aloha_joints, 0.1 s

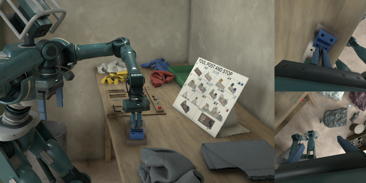R joints 134 81 -100 127 -64 112 -129, 290 -331 1059, 0 0 -100, 0 -100 0, 110. L joints 100 16 -110 84 -79 74 6, 491 43 860, 1 0 -100, -86 -51 -1, 11. Torso joints 330. Base. Camera 857 -1369 1519, -24 92 -32, 97 25 0
[1.740, 0.280, -1.924, 1.474, -1.378, 1.284, 0.104, 0.10, 2.338, 1.419, -1.754, 2.222, -1.111, 1.948, -2.260, 1.00, 0.330, 0.000, 0.000, 0.000]

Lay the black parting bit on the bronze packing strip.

[1.743, 0.286, -1.924, 1.479, -1.376, 1.287, 0.101, 0.00, 2.338, 1.419, -1.754, 2.222, -1.111, 1.948, -2.260, 1.00, 0.330, 0.000, 0.000, 0.000]
